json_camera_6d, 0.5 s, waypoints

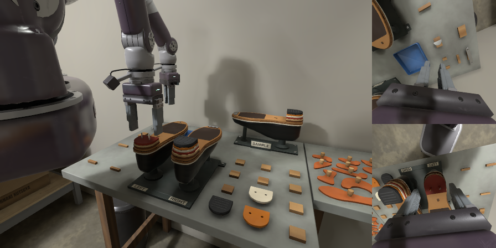R -112 10 544, 1 95 31, -89 -13 43, 74. L -72 -100 861, 1 95 33, -49 -28 83, 24. Base. Camera 359, -1 -95 -32
{"right": {"position": [-0.112, 0.010, 0.544], "rotation": [-0.447, 0.287, -0.847, -0.895, -0.129, 0.428], "gripper": 0.074}, "left": {"position": [-0.072, -0.100, 0.861], "rotation": [-0.871, 0.167, -0.461, -0.490, -0.279, 0.826], "gripper": 0.024}, "base": [0.000, 0.000, 0.000]}

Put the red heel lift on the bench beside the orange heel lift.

{"right": {"position": [-0.114, 0.035, 0.553], "rotation": [-0.447, 0.287, -0.847, -0.895, -0.138, 0.425], "gripper": 0.074}, "left": {"position": [-0.071, -0.100, 0.861], "rotation": [-0.871, 0.167, -0.461, -0.490, -0.279, 0.826], "gripper": 0.024}, "base": [0.000, 0.000, 0.000]}
